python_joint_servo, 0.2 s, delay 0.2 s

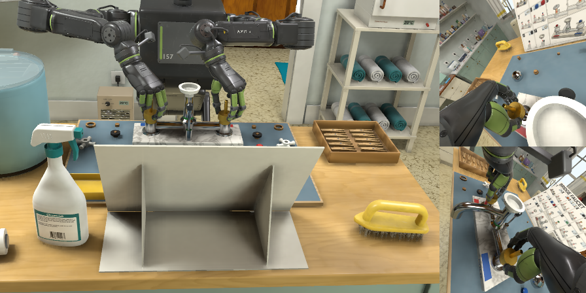R joints 114 44 -101 105 -82 54 -164, 493 -97 98, 1 1 -100, 69 72 1, 30, tips 16 24 124, 25 70 126, 6 69 125, -10 41 58, -22 41 53. L joints 107 23 -92 101 74 -111 118, 493 107 98, 1 0 -100, -69 -72 -1, 30, tips 14 -23 124, 25 -68 125, 6 -70 125, -10 -41 58, -21 -41 53. Torso joints 280. Base. Camera 1774 -73 744, -86 11 -50, 9 99 7
right.servo_j([1.988, 0.772, -1.770, 1.837, -1.436, 0.950, -2.859])
right.gripper.move(0.030)
right.move_thumb(0.016, 0.024, 0.124)
right.move_index(0.025, 0.070, 0.126)
right.move_middle(0.006, 0.069, 0.125)
right.move_ring(-0.010, 0.041, 0.058)
right.move_little(-0.022, 0.041, 0.053)
left.servo_j([1.875, 0.400, -1.600, 1.764, 1.287, -1.942, 2.052])
left.gripper.move(0.030)
left.move_thumb(0.014, -0.023, 0.124)
left.move_index(0.025, -0.068, 0.125)
left.move_middle(0.006, -0.070, 0.125)
left.move_ring(-0.010, -0.041, 0.058)
left.move_little(-0.021, -0.041, 0.053)
torso.move(0.280)
base.move(0.000, 0.000, 0.000)

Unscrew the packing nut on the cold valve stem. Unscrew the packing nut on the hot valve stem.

right.servo_j([1.979, 0.769, -1.763, 1.824, -1.411, 0.958, -2.904])
right.gripper.move(0.017)
right.move_thumb(0.016, 0.031, 0.122)
right.move_index(0.024, 0.065, 0.125)
right.move_middle(0.005, 0.065, 0.124)
right.move_ring(-0.010, 0.042, 0.056)
right.move_little(-0.021, 0.041, 0.051)
left.servo_j([1.897, 0.389, -1.630, 1.752, 1.315, -1.933, 2.081])
left.gripper.move(0.016)
left.move_thumb(0.015, -0.031, 0.123)
left.move_index(0.024, -0.064, 0.124)
left.move_middle(0.006, -0.066, 0.124)
left.move_ring(-0.009, -0.041, 0.057)
left.move_little(-0.021, -0.042, 0.051)
torso.move(0.281)
